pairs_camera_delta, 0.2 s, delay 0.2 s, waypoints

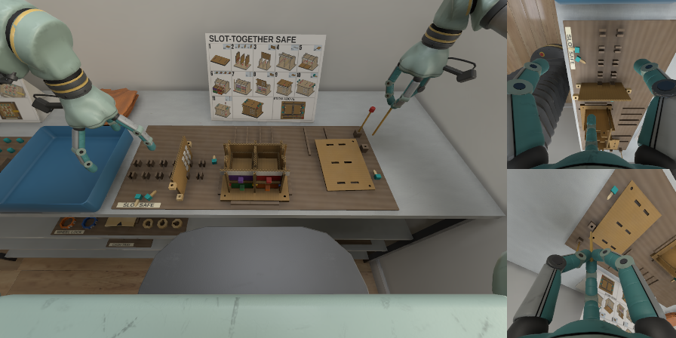R 396 -187 556, 0 58 82, -99 11 -8, 1, tips 0 -8 146, 7 4 147, -7 4 146. L -325 -58 485, 0 58 81, -49 -71 50, 134, tips 0 75 146, 65 -38 147, -65 -37 147. Base. Head 0 54. Camera 560, 0 -58 -82

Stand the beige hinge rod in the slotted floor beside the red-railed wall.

R: position x=-30 y=-44 z=-79 rotation rx=+0.0 ry=-0.1 rz=-0.2 grip=-1 thumb thumb_x=+0 thumb_y=+10 thumb_z=-5 index index_x=-14 index_y=-8 index_z=-9 middle middle_x=+14 middle_y=-8 middle_z=-8 | L: position x=+0 y=+0 z=+0 grip=-1 index index_x=-1 index_y=+0 index_z=+0 middle middle_x=+0 middle_y=+0 middle_z=+0 | base forward=+0 left=+0 turn_left=+0.0
